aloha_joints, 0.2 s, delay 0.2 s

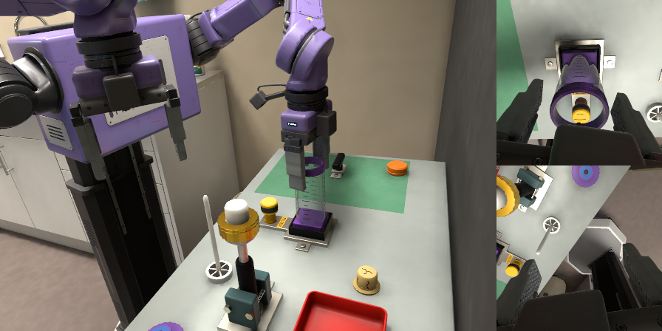R joints 150 53 48 119 92 101 -127, 411 -216 253, 0 0 -100, -54 -84 0, 94. L joints 119 17 57 91 -38 -81 84, 510 47 130, 1 0 -100, 2 -100 0, 79. Torso joints 726. Base. Camera 798 -452 436, -59 68 -44, 79 61 -11
[2.074, 0.304, 1.002, 1.585, -0.664, -1.421, 1.471, 0.84, 2.623, 0.918, 0.831, 2.080, 1.607, 1.767, -2.218, 1.00, 0.726, 0.000, 0.000, 0.000]

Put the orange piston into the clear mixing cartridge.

[2.156, 0.320, 1.021, 1.575, -0.561, -1.510, 1.468, 0.84, 2.624, 0.919, 0.831, 2.082, 1.606, 1.766, -2.216, 1.00, 0.727, 0.000, 0.000, 0.000]
